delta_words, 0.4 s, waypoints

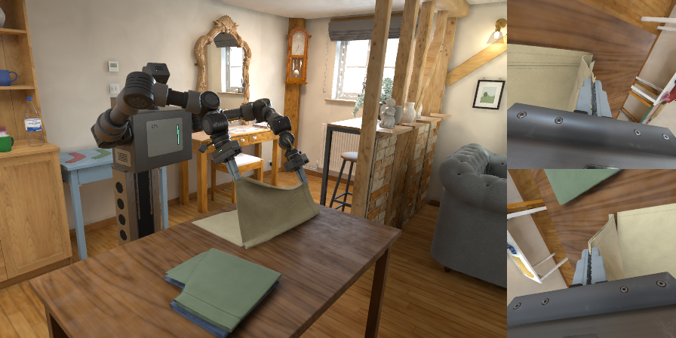R -50 360 1131, 40 85 -35, -63 53 56, 3. L 249 474 1454, 42 83 -37, 62 -56 -55, 4. Base. Camera 612, 1 28 96, 100 -3 0

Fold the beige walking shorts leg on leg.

R left 27 down 26 away 23 tipnear 1 tipright 1 open 2 L left 16 down 15 away 14 tipnear 2 tipright 3 close 4
